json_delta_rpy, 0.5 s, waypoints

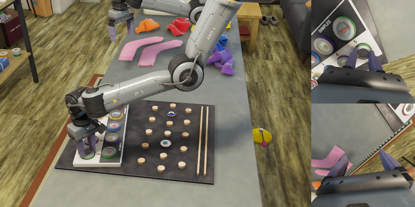R 490 -188 238, 0 0 -100, 57 82 0, 94. L 498 376 46, 0 0 -100, 60 80 0, 35. Base. Camera 120 1257 859, 13 -82 -56, -99 -15 -1

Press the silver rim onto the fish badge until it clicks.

{"right": {"position": {"x": 0.0, "y": 0.2, "z": -0.3}, "rotation": {"roll": -0.1, "pitch": 0.0, "yaw": 0.5}}, "left": {"position": {"x": -9.5, "y": -3.1, "z": -19.4}, "rotation": {"roll": 0.3, "pitch": -0.2, "yaw": 0.7}}, "base": {"forward": 0.0, "left": -0.2, "turn_left": 0.0}}
